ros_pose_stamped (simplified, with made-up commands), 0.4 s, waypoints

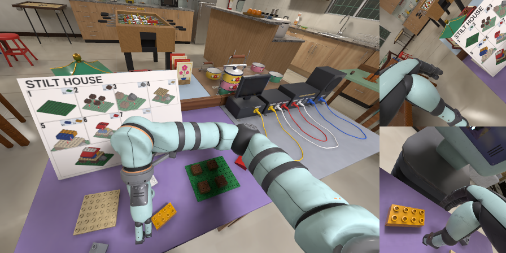R 332 -6 843, -1 -2 -100, -97 24 0, 58, tips 12 4 104, 17 74 105, 3 75 105. L 395 338 1154, 0 0 -100, -100 0 0, 81, tips 13 10 103, 18 -89 104, 3 -90 105. Base. Head -21 29. Camera 223 -31 1244, 65 -31 -69, -34 -93 10
right_pose: {position: {x: 0.3322, y: -0.0062, z: 0.8430}, orientation: {x: 0.618, y: -0.786, z: 0.005, w: 0.007}}
right_gripper: {position: 0.0576}
right_thumb: {thumb_x: 0.0124, thumb_y: 0.0042, thumb_z: 0.1043}
right_index: {index_x: 0.0173, index_y: 0.0739, index_z: 0.1053}
right_middle: {middle_x: 0.0030, middle_y: 0.0748, middle_z: 0.1049}
left_pose: {position: {x: 0.3953, y: 0.3376, z: 1.1540}, orientation: {x: -0.707, y: 0.707, z: 0.000, w: 0.000}}
left_gripper: {position: 0.0806}
left_thumb: {thumb_x: 0.0127, thumb_y: 0.0104, thumb_z: 0.1033}
left_index: {index_x: 0.0178, index_y: -0.0891, index_z: 0.1042}
left_middle: {middle_x: 0.0035, middle_y: -0.0896, middle_z: 0.1052}
base: {forward: 0.0000, left: 0.0000, turn_left: 0.000}
head: {pan: -0.366, tilt: 0.505}

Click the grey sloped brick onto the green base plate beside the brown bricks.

right_pose: {position: {x: 0.3081, y: 0.1171, z: 0.8304}, orientation: {x: 0.549, y: -0.836, z: -0.002, w: 0.000}}
right_gripper: {position: 0.0579}
right_thumb: {thumb_x: 0.0126, thumb_y: 0.0042, thumb_z: 0.1043}
right_middle: {middle_x: 0.0030, middle_y: 0.0744, middle_z: 0.1049}
left_pose: {position: {x: 0.3956, y: 0.3377, z: 1.1537}, orientation: {x: -0.707, y: 0.707, z: 0.000, w: 0.000}}
head: {pan: -0.364, tilt: 0.505}
